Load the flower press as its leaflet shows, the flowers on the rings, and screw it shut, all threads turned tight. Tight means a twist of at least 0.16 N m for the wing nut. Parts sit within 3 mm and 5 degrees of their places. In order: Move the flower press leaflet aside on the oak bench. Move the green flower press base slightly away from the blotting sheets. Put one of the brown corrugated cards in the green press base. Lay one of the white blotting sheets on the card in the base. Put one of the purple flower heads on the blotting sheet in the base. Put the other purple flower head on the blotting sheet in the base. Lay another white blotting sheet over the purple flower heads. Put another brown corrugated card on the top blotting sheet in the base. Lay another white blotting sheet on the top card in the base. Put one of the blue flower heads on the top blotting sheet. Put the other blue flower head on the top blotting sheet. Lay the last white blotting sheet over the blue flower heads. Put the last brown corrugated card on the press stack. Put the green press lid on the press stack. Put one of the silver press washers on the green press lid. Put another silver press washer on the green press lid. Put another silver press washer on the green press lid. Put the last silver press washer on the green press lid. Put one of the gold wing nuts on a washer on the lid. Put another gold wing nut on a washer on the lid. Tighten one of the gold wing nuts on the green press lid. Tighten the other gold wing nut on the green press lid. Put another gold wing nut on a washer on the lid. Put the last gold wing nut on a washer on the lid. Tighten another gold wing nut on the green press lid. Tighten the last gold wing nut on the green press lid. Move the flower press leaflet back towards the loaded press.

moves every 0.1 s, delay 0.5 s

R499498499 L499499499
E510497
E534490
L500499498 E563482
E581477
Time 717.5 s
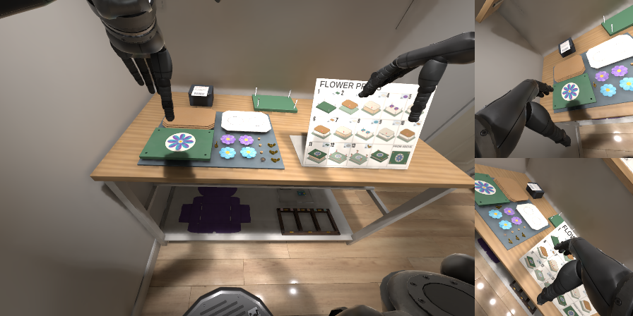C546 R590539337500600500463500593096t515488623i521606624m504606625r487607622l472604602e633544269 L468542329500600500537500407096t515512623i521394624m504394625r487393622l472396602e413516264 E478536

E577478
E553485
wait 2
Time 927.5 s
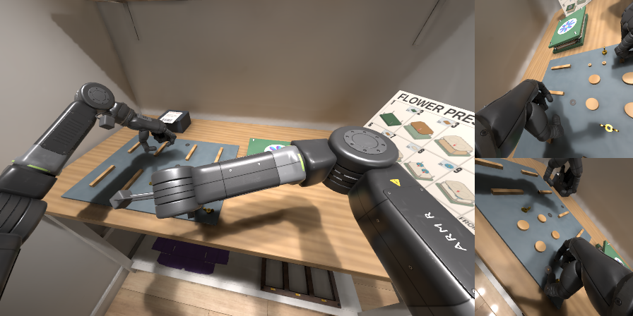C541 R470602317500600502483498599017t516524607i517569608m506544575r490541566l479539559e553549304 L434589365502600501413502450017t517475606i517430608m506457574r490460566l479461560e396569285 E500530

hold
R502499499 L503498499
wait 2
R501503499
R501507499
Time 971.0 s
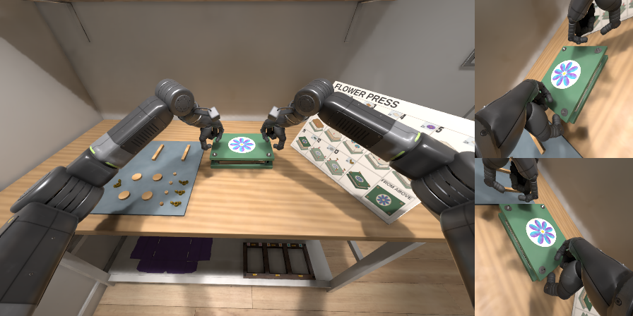C541 R532586367501600497451503587016t517525607i517569608m506544574r490540566l478539560e598555294 L480586367499600497449497414016t517475606i517431607m506457574r490460566l478461559e416568298 E500530

Rt499470515i499529513
Rt498471507i501522505
Rt498483500i501513498
Rt498492498
Rt499497499i500503499
hold
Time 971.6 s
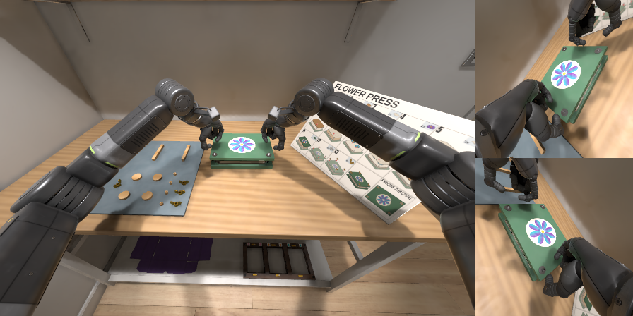C541 R532586367501600497451504587029t518518617i515580620m506544574r490540566l478539560e598555294 L480586367499600497449497414016t517475606i517431607m506457574r490460566l478461559e416568298 E500530

hold
hold
Lt500500501i500499502
Lt500506509i498492511
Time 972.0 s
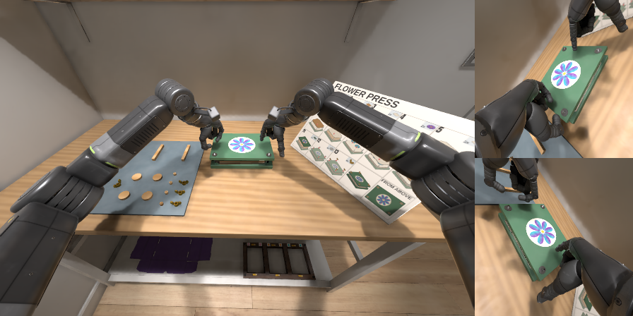C541 R532586367501600497451504587070t515489624i515605624m506544574r490540566l478539560e598555294 L480586367499600497449497414016t517475606i517431607m506457574r490460566l478461559e416568298 E500530

Lt500519517i497478517
Lt500530515i498471513
Lt499529506i501478504
Lt498518500i502487499
Li501495499
hold
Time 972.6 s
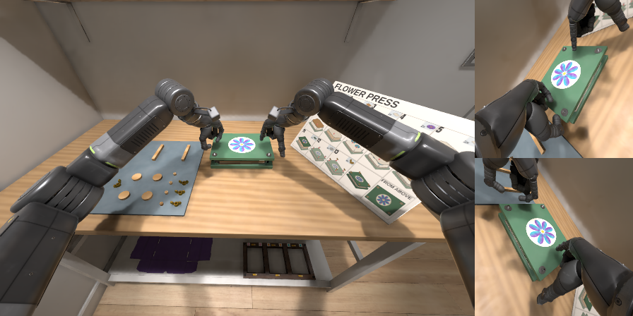C541 R532586367501600497451504587072t515488623i515606624m506544574r490540566l478539560e598555294 L480586367499600497449497414019t518476610i516428612m506457574r490460566l478461559e416568298 E500530

Lt499500500
R496499497500499500500t500510501i500495501 L497499497500501500500t499492501i499505501
R490499493500496500500t500515502i500489502 L491499494500504500500t499487501i499510501
R480498487501492500500t500514501i500488501 L482499490500508500500t500487501i500512501
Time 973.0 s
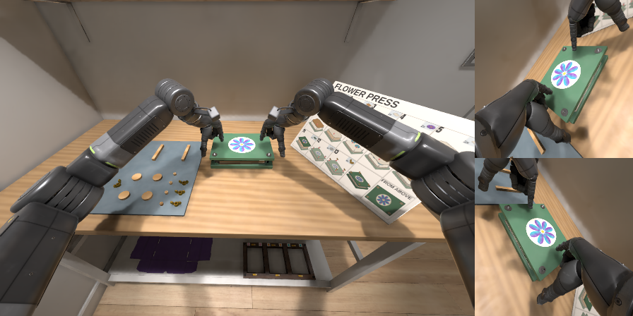C541 R532586367501600497451504587072t515488623i515606624m506544574r490540566l478539560e598555294 L480586367499600497449497414068t517510624i515398625m506457574r490460566l478461559e416568298 E500530

R469498481501489501500t500512500i500487500 L473498485501512499500t500488500i500508499
R459498475501485501500t500510500i500489500e489501506 L464498481501515499500t500488500i500509499
R452499471500482501500t500512500i500488500e484500508 L458499477501518499500t500488500i500510500
R449499468501480501500t500502500i500498500 L455499476500520499500t500490500i500512500
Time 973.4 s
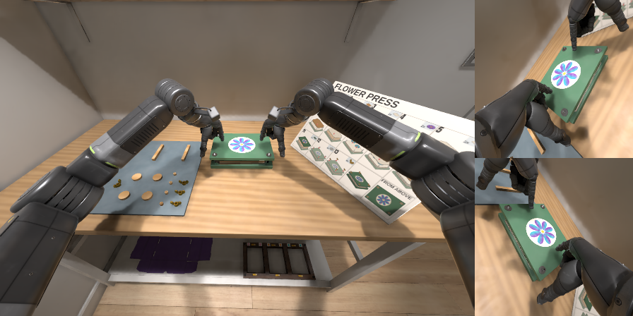C541 R532586367501600497451504587068t515491624i515604624m506544574r490540566l478539560e598555294 L480586367499600497449497414067t515509624i515398625m506457574r490460566l478461559e416568297 E500530

R448499467501480501500t500506500i500495500m500500498r500500498l501500498 L454499475500521499500t500497500i500504500
R449499468500480501500t500501500i500496500m499500500r500500501l501500500 L455499475500521499500t500502500i500501500
R448499468500480501500t500502500m500500501r500500501 L455499475500521499500t500503500i500501500
R449499468500480502500m500500501 L455499476500521499500t500497500i500506500
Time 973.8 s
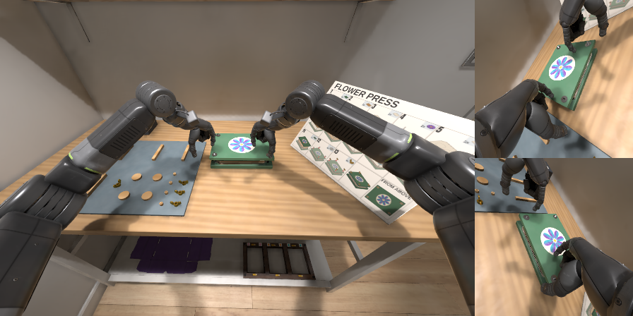C541 R521586360501600498439502579042t515508625i515587625m506544574r490540566l478539560e595556295 L470586362499600498437498422043t515492625i515412625m506457574r490460566l478461559e406570293 E500530

R449499468501480502500t500506499i500494499m500500499r500500499l500500499e468501509 L455499475500521499500t500498500i500502500
R449499468501480502500t500500499i500499500m499500500r499500500l500500499 L455499475500521499500t500497500i500502500
R449498468501480501500t500505499i500495499m500500499r500500499 L455498475500520499500i500499500
R450500468500480501500t500499500i500502500m500500501r500500501 L455499476500520499500
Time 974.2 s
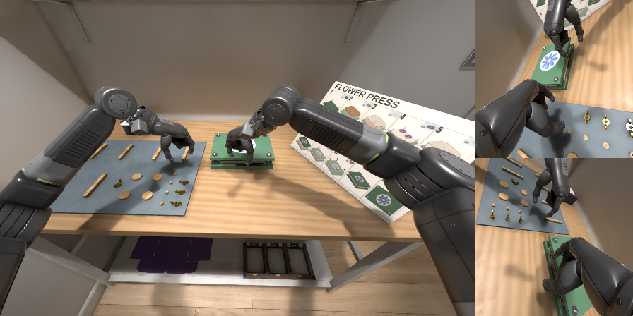C541 R501586348501600499420501559031t515515625i515579625m506544573r490540565l479539559e587557299 L452586353500600500418500443032t515485625i515421625m506457574r490460566l478461559e394572283 E500530

R451501469500481502500l500500501 L456499476500520499500
R456509472500483502500 L461499478500518500500
R467520479501487502500e472512500 L471499483500514500500e494494493
R480526486501491501500 L483499489499509500500e497495497
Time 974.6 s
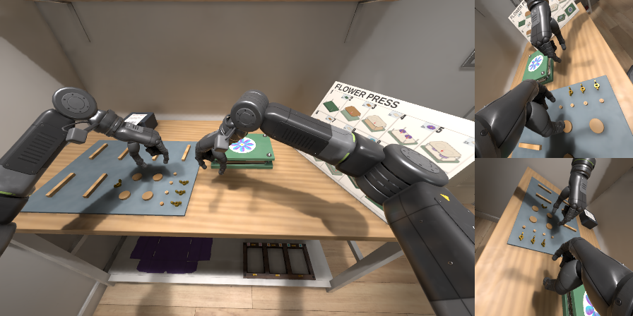C541 R480586336499600500406499535026t515518624i515575625m506544573r490540566l479539559e575557303 L435586343501600500405501468029t515484625i515424625m506457574r490460566l478461559e386573275 E500530

R492523494 L493498495
R499515498
R501508499
hold
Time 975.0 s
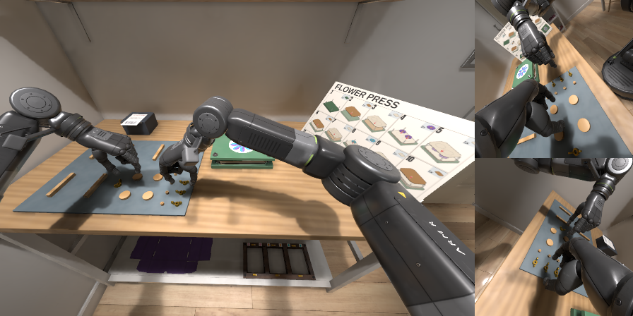C541 R461587324498600499401498510027t515518624i515576625m506543574r490540566l479539560e559559304 L418586334503600501400503494028t515483625i515424625m506457574r490460566l478461559e381572269 E500530

R501499499
hold
hold
hold
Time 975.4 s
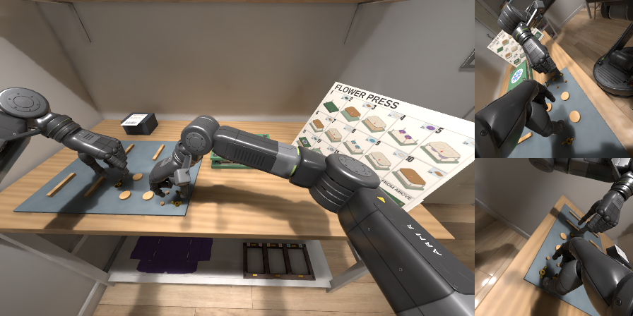C541 R455596321497600500400497502028t515517624i515577625m506543574r490540566l479539560e555564304 L413586332504600500400504502028t515483625i515424625m506457574r490460566l478461559e380571267 E500530

hold
R503498499 L502498499
L503498499
hold
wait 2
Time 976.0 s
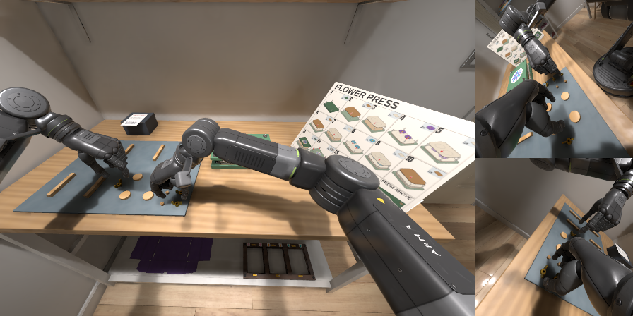C541 R455598321497600500400497502028t515517624i515577625m506543574r490540566l479539560e555565304 L413586332503600500400503502028t515483625i515424625m506457574r490460566l478461559e380571268 E500530

R501504498
R501508498
R501513498
R501513499
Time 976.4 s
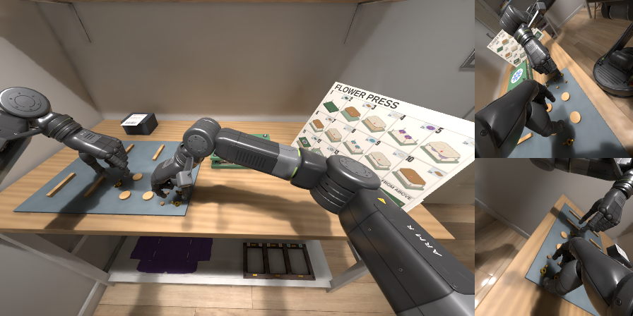C541 R456597321497600500400497502028t515517624i515577625m506543574r490540566l479539560e556565304 L413586332503600500400503502028t515483625i515424625m506457574r490460566l478461559e380571268 E500530

R501513499
R501510499
hold
R501501499
hold
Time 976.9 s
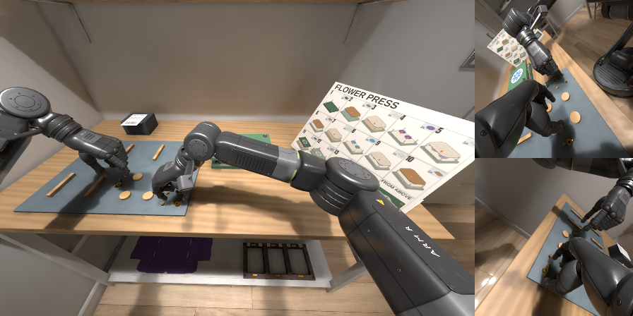C541 R456601321497600500400497502028t515517624i515577625m506543574r490540566l479539560e556567304 L413586332503600500400503502028t515483625i515424625m506457574r490460566l478461559e380571268 E500530

Rt500505500i500496500
hold
Ri500496500
Rt500503500i500496500
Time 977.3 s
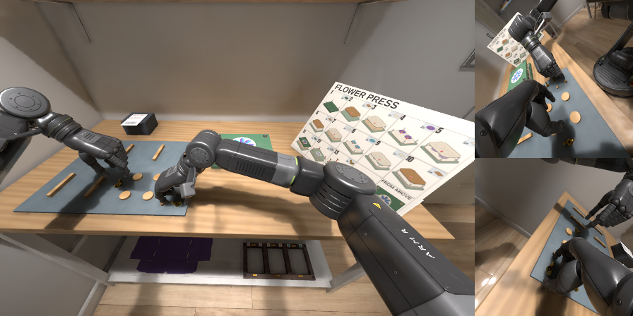C541 R456605321497600500400497502028t515517624i515577625m506543574r490540566l479539560e556569304 L413586332503600500400503502028t515483625i515424625m506457574r490460566l478461559e380571268 E500530

Rt500503500
Rt500503500i500497500
Rt499503500i499496500
Rt500499500i500501500
Rt500504499i500497499m500500499r500500499l500500499
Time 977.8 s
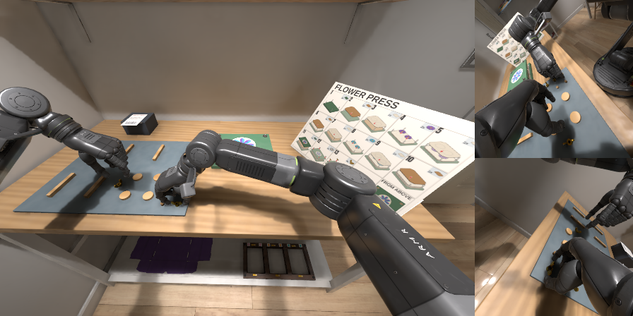C541 R456605321497600500400497502021t515522624i516573625m506543574r490540566l479539560e556569304 L413586332503600500400503502028t515483625i515424625m506457574r490460566l478461559e380571268 E500530

Rt501508498i501492498m500500497r500500497l501500497
Rt501511498i501490498
Rm500500497r500500497l501501497
R501496499i501490498m500500497r500500497l501500497
R501491499m500500497r500500497l501500498
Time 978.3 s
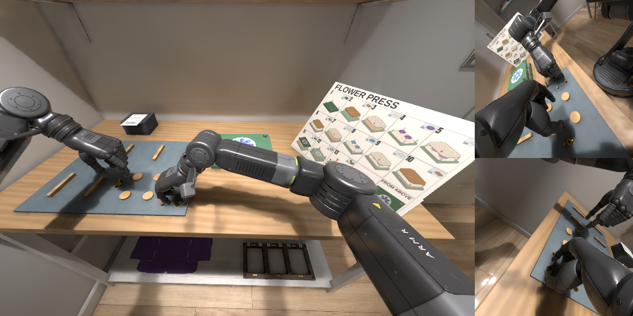C541 R456605321497600500400497502018t515524624i515571625m506543574r490540566l479539560e556569304 L413586332503600500400503502028t515483625i515424625m506457574r490460566l478461559e380571268 E500530

R501481499m500500497r500500497l500500498
R501471499m500500497r500500497l500500498
R504464499 L505499499
R512460499m500500497r500501498l500501498e506477502 L512499499
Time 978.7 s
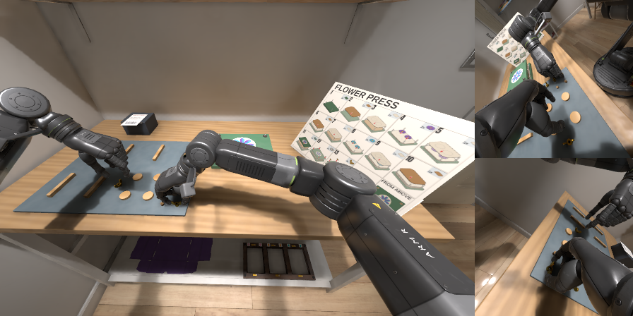C541 R456605321497600500400497502016t515526624i516569625m506544571r490540563l479539557e556569304 L413586332503600500400503502028t515483625i515424625m506457574r490460566l478461559e380571268 E500530

R527466499 L527499499
R544479499 L543498499
R555492499m500501498r499501499l500501499 L556498499
R560498499 L560498499
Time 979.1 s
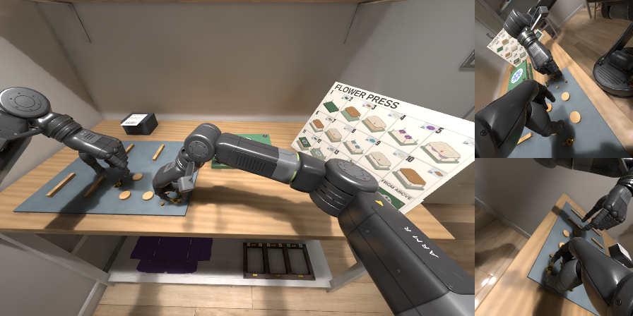C541 R456599321497600500400497502016t515525624i515569625m506544567r490540560l479539554e556566304 L413586332503600500400503502028t515483625i515424625m506457574r490460566l478461559e380571268 E500530

R559499499e550505489 L560500498e516505518
R558499499t500510498r500501499l500501499e549504486 L558501498e517504518
R550499499e541503486 L551508498
R537500499 L538519499
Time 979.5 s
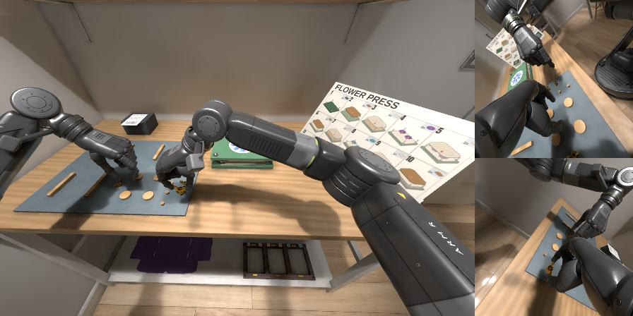C541 R465587321497600500400497502016t515525624i515569625m506544564r490541558l479540552e564560304 L422586332503600500400503502028t515483625i515424625m506457574r490460566l478461559e382572270 E500530

R522500499 L522527499
L509524499
R502498499 L502515499
L500507499
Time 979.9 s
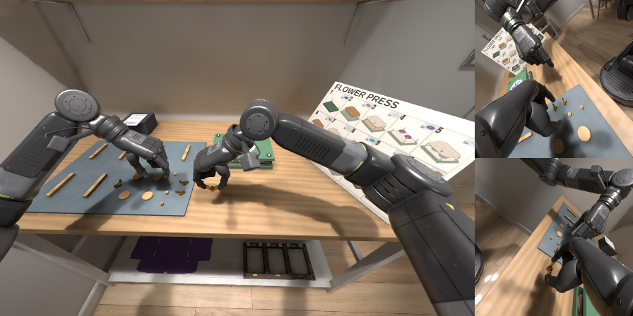C541 R488586321497600501400497502016t515525624i515569625m506545563r490542557l478541551e584562300 L445587332503600499400503502028t515483625i515424625m506457574r490460566l478461559e387575276 E500530

R501499499
hold
hold
hold
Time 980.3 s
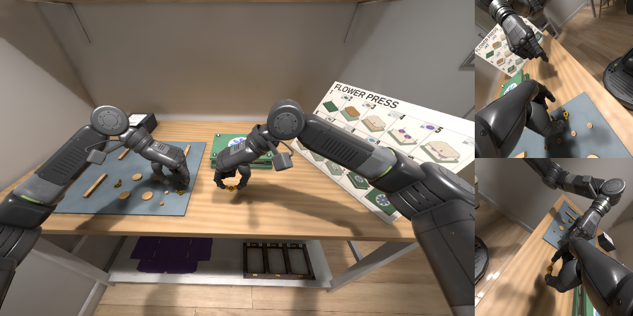C541 R498586321497600500400497502016t515525624i515569625m506545563r490542556l478542551e592564297 L456595332503600499400503502028t515483625i515424625m506457574r490460566l478461559e391579278 E500530

L500503499
L501508499
L501512498
L501513498
L500512499
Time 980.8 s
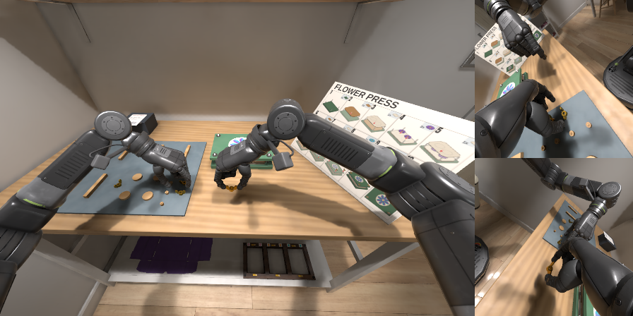C541 R498586321497600500400497502016t515525624i515569625m506545563r490542556l478542551e592564297 L456597332503600500400503502028t515483625i515424625m506457574r490460566l478461559e390580278 E500530

L500510499
L501505499
L501501499
hold
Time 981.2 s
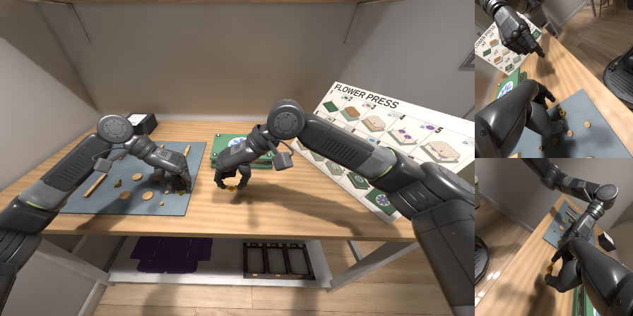C541 R498586321497600500400497502016t515525624i515569625m506545563r490542556l478542551e592564297 L456600332503600499400503502028t515483625i515424625m506457574r490460566l478461559e390582277 E500530

Lt500497500i500503500
Lt500495500i500505500
Lt500495500i500505500
Lt500495500i500505500
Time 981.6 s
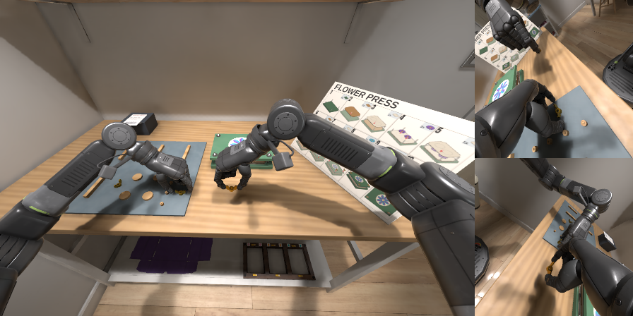C541 R498586321497600500400497502016t515525624i515569625m506545563r490542556l478542551e592564297 L456605331503600500400503502028t515483625i515424625m506457574r490460566l478461559e390584276 E500530

Lt500495500i500505500
Lt500495500i500505500
Lt500499499i500502499
Lt501495498i501506498
Lt501490498i501510498m500500497r500500497l501500498
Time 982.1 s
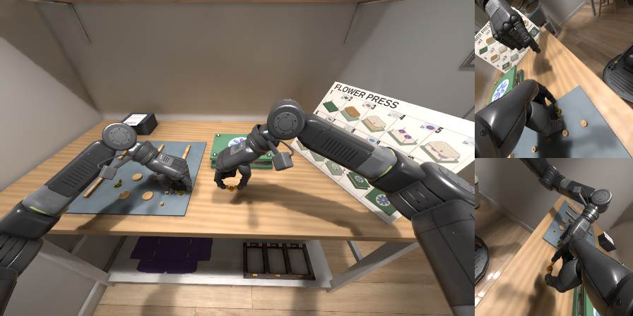C541 R498586321497600500400497502016t515525624i515569625m506545563r490542556l478542551e592564297 L456605332503600500400503502022t515479625i515428625m506457574r490460566l478461559e390584276 E500530

Lt501488498i501511498
Lm500500497r500500497l501499497
Lt500488497i501511497m500500497r500500497
Lm500500497l500500498
Lm500500497r500500497l500500498
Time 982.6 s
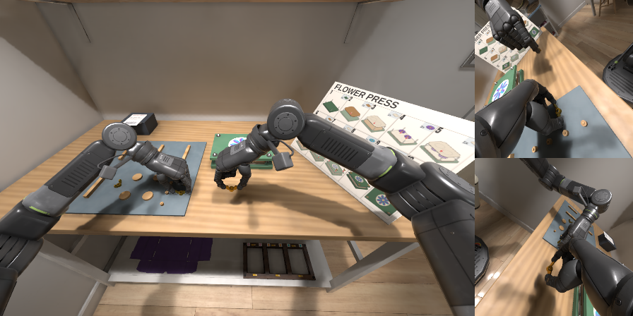C541 R498586321497600500400497502016t515525624i515569625m506545563r490542556l478542551e592564297 L456605332503600500400503502018t515477624i515431625m506457574r490460566l478461559e390584276 E500530

Rt502510498r500501500
Lm500500497r500499497l500499498
L501495499
R501498499 L501489499m500500497l500499498
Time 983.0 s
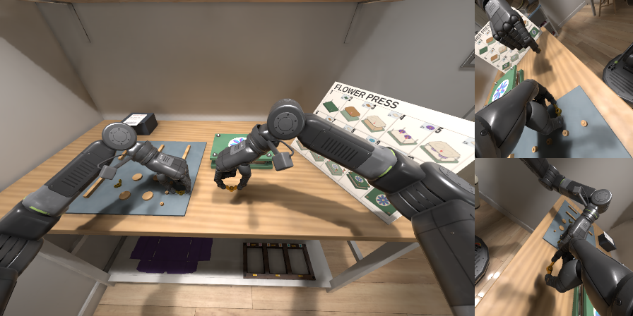C541 R498586321497600500400497502016t515525624i515569625m506545563r490542556l478542551e592564297 L456605332503600500400503502016t515475624i515432625m507457570r490460562l479460556e390584276 E500530

L501479499m500499498r499499498
R501497499500501500500 L500469500
R502496502500503500500 L500462503500499500500
R504495506500507500500 L499458508500497500500m500499499r500498499l500499499
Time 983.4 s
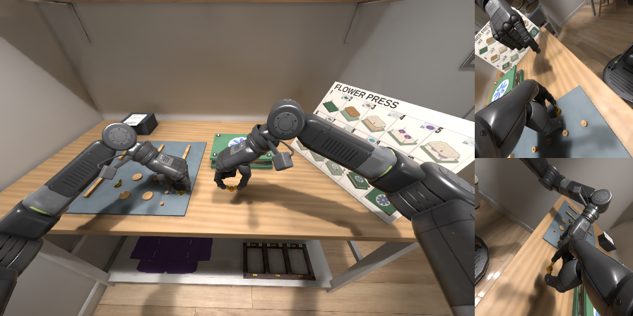C541 R498586321497600500400497502016t515525624i515569625m506545563r490543556l478542551e592564297 L456605332503600500400503502016t515475624i515432625m507457566r491460559l479460554e390584276 E500530

R506496511500512500500 L499465513500495500500
R508496514500517500500 L497477517500494501500
R508497515500519500500 L497490520500493501500
R509497516500519500500 L496495521500493500500
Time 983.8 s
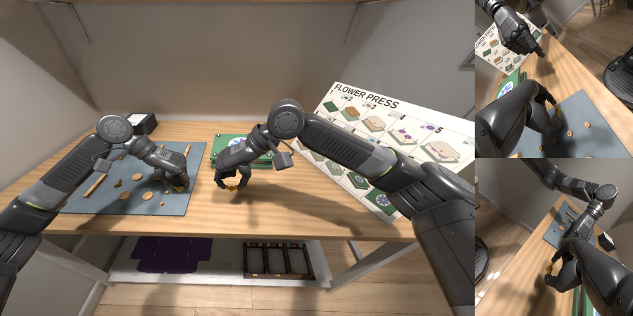C541 R498586321497600500400497503016t516525624i515569625m506545563r490543556l478542551e592563297 L456598332503600500400503502017t515475624i515432625m507456563r490458556l478459552e391581277 E500530

R509497517500520500500 L496497522501493500500
R509496518500520500500 L496497522501493500500
R509496517500520500500 L497496521501493500500e507492508
R509497517500520499500e502491499 L497496521500493500500e507491508
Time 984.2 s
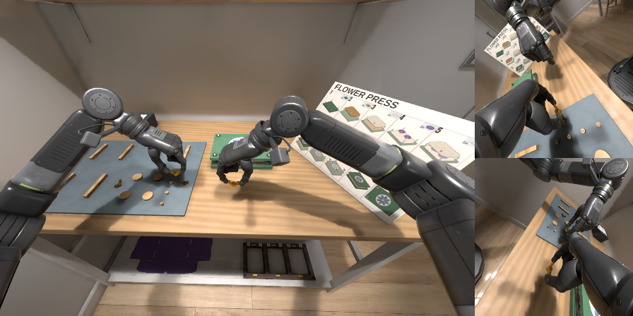C541 R500585325497600500402497517016t516525624i515569625m506545563r490543556l478542551e594562296 L455585337503600500400503496017t515475624i515432625m507455562r490457555l478458551e393575282 E500530

R509497516501519499500t500510497e500490500 L497496521500493501500
R508496517501519500500 L496497522501493501500
R508497516500519500500 L496497520501493500500
R508497514500517500500 L497497518501494500500
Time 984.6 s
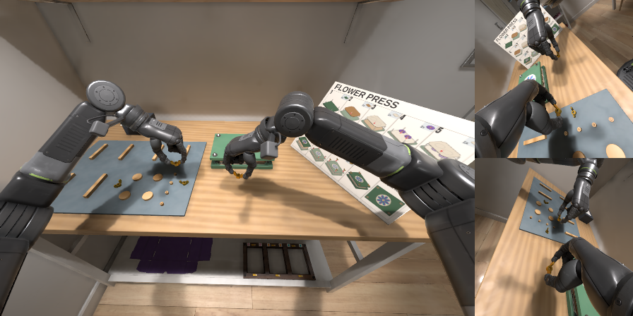C541 R503584331497600500408497540016t516525624i515569625m506545563r490543556l478542551e596560295 L453584344503600500401503488017t515475624i515432625m507455562r490457555l478458551e396573285 E500530

R506497510500513499500 L498497514500495500500
R504498507500509500500 L499497509500497500500
R502499504500505500500 L499498505501498500500
R502499501500503500500
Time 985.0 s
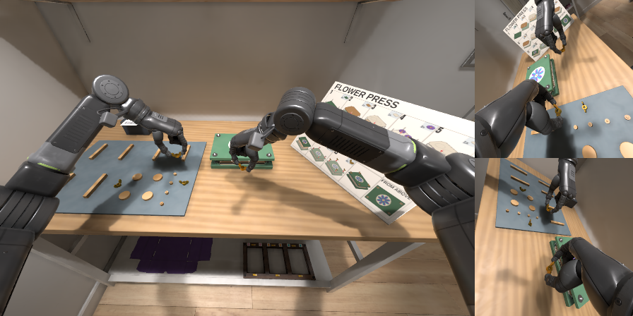C541 R506583339498600501424498565016t515526624i515569625m506545563r490543556l478542551e596556295 L451583354503600500403503477017t515475624i515432625m507455562r490457555l478458551e399569288 E500530

hold
hold
hold
hold
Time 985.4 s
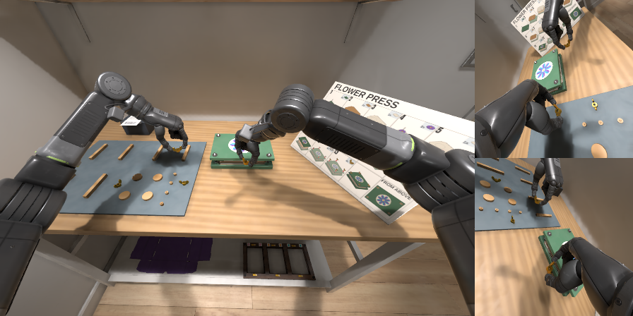C541 R509582344498600501438498579016t515526624i515569625m506545563r490543556l478542551e595555295 L450582360503600500404503471017t515475624i515432625m507455562r490457555l478458551e402567291 E500530

hold
hold
hold
hold
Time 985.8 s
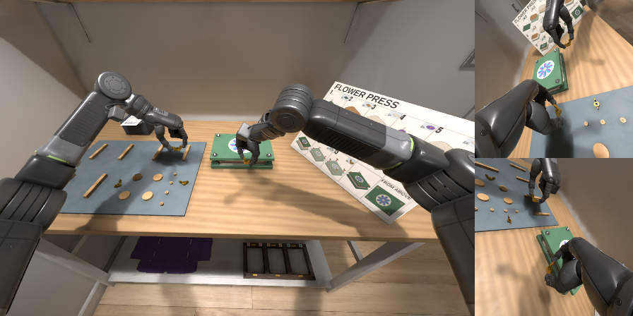C541 R509582345499600501440499580016t515526624i515569625m506545563r490543556l478542551e595555295 L450582361503600501405503470017t515475624i515432625m507455562r490457555l478458551e402567291 E500530

B503502496
B510509483
B521518465
B532527447
R497501503 L497502502499500500500 B540532437
B542535433
L500498499 B540533436
B535529443
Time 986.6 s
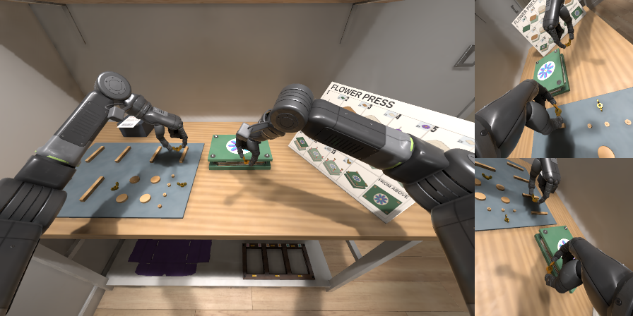C541 R509582345498600501440498580016t515526624i515569625m506545563r490543556l478542551e594555297 L449582362503600502405503470017t515475624i515432625m507455562r490457555l478458551e401567290 E500530

B527522456
B515512475
hold
hold
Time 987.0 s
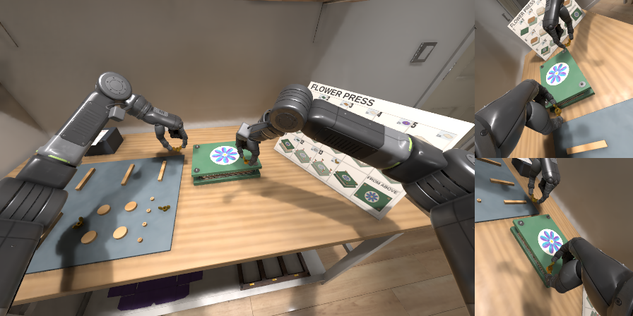C541 R509583345499600500440499580016t515526624i515569625m506545563r490543556l478542551e595555295 L450583361503600500405503470017t515475624i515432625m507455562r490457555l478458551e403567286 E500530

hold
hold
hold
hold
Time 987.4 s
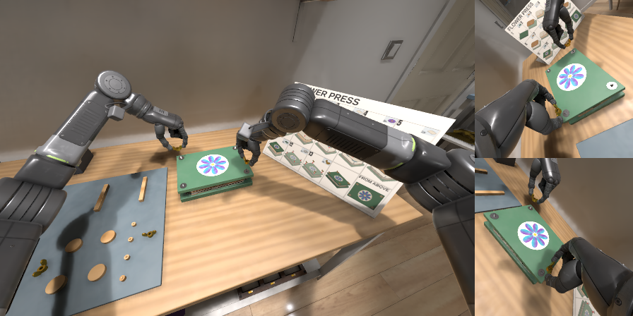C541 R509583344499600500440499580016t515526624i515569625m506545563r490543556l478542551e596555294 L450582360503600500405503470017t515475624i515432625m507455562r490457555l478458551e403567289 E500530

hold
hold
hold
hold
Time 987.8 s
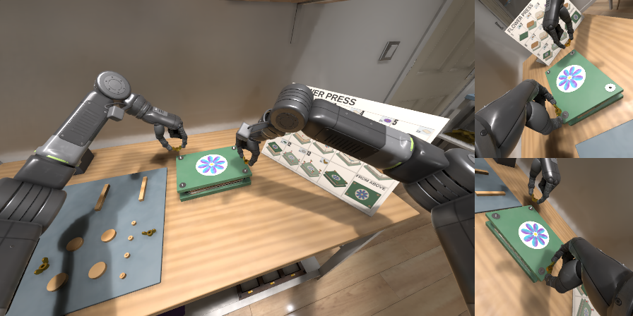C541 R509582345499600501440498580016t515526624i515569625m506545563r490543556l478542551e595555296 L450582361503600501405503470017t515475624i515432625m507455562r490457555l478458551e402567291 E500530

hold
hold
hold
hold
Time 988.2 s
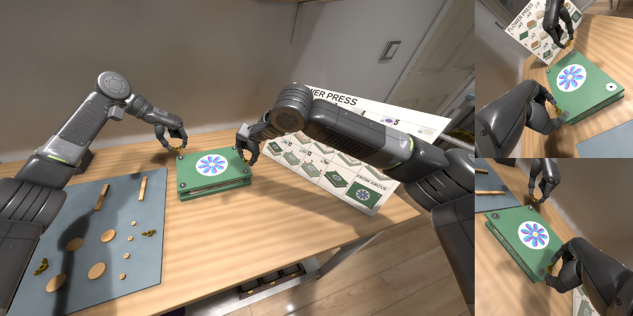C541 R509582345499600501440499580016t515526624i515569625m506545563r490543556l478542551e595555296 L450582361503600501405503470017t515475624i515432625m507455562r490457555l478458551e402567291 E500530

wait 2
R500505499 L501505500
R501512499 L501512500499500500500
R501516499501499500500 L501516500
R501515499 L501514500499500501500
R500511499 L502511500
R500508499 L501507499
R501503499 L501504499
